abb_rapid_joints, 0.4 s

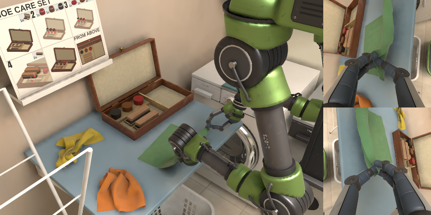R joints -3 -31 126 23 -93 -13, 349 -105 972, 62 47 -63, 73 -4 68, 0, tips 0 -3 145, 12 1 146, -12 3 147. L joints -4 -32 126 23 -91 -11, 344 100 969, 62 -47 -63, -73 -5 -68, 0, tips 0 3 145, 12 -6 147, -12 -7 146. Torso joints 769. Base. Camera -179 808 1815, 53 -61 -59, -75 -66 -1
T_ROB_R: MoveAbsJ [-2.6,-31.2,125.7,22.7,-92.8,-12.9], vmax, fine, tool0;
T_ROB_R: g_MoveTo 0.0;
T_ROB_R: Set_thumb [0.0,-3.5,144.7];
T_ROB_R: Set_index [11.5,0.8,145.6];
T_ROB_R: Set_middle [-11.5,2.7,147.4];
T_ROB_L: MoveAbsJ [-4.3,-31.9,125.6,22.9,-91.4,-11.0], vmax, fine, tool0;
T_ROB_L: g_MoveTo 0.0;
T_ROB_L: Set_thumb [0.0,2.7,144.5];
T_ROB_L: Set_index [11.5,-5.9,147.1];
T_ROB_L: Set_middle [-11.5,-7.1,145.5];
Set_torso [769.2];
Set_base [0.0,0.0,0.0];

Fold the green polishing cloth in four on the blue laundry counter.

T_ROB_R: MoveAbsJ [-6.3,-22.3,123.3,25.5,-102.4,8.4], vmax, fine, tool0;
T_ROB_R: g_MoveTo 0.1;
T_ROB_R: Set_thumb [0.0,25.5,125.2];
T_ROB_R: Set_index [11.5,-20.7,132.5];
T_ROB_R: Set_middle [-11.5,-23.8,131.1];
T_ROB_L: MoveAbsJ [-5.9,-25.8,123.8,25.3,-99.5,8.7], vmax, fine, tool0;
T_ROB_L: Set_thumb [0.0,-25.8,124.5];
T_ROB_L: Set_index [11.5,20.3,132.6];
T_ROB_L: Set_middle [-11.5,14.8,133.8];
